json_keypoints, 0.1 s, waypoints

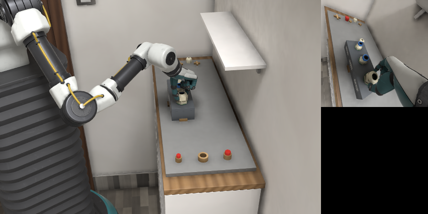R 456 -365 100, 0 0 -100, 99 17 0, 21, tips 14 22 124, 15 73 126, 6 43 65, -10 41 58, -21 40 52. Base. Camera -264 -1285 796, 47 70 -54, 81 -58 -3
{"arm": {"points": [455.0, -365.0, 219.9, 435.5, -368.3, 99.9, 475.6, -361.5, 100.0], "thumb": [14.1, 22.3, 124.4], "index": [15.1, 72.5, 125.6], "middle": [6.5, 43.3, 64.7], "ring": [-9.9, 40.9, 57.7], "little": [-21.5, 40.2, 52.3]}, "base": [0.0, 0.0, 0.000]}

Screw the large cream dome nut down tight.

{"arm": {"points": [455.3, -364.0, 219.9, 446.6, -355.9, 99.8, 465.7, -372.9, 100.0], "thumb": [17.3, 39.6, 120.4], "index": [17.0, 56.2, 121.3], "middle": [6.5, 44.2, 63.6], "ring": [-10.0, 41.1, 57.3], "little": [-21.4, 40.9, 51.7]}, "base": [0.0, 0.1, 0.000]}
